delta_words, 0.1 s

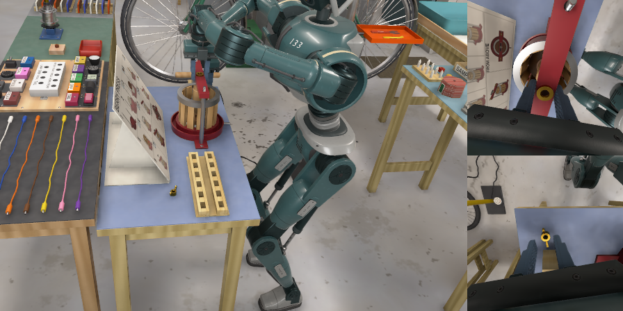R -28 828 1619, 0 100 0, 39 0 -92, 30. L -52 668 1353, 0 100 0, 98 0 18, 32. Base. Camera 872, 6 59 81, 100 -9 0

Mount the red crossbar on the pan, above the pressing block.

R right 0 L down 2 tipaway 0 open 15 B500500500
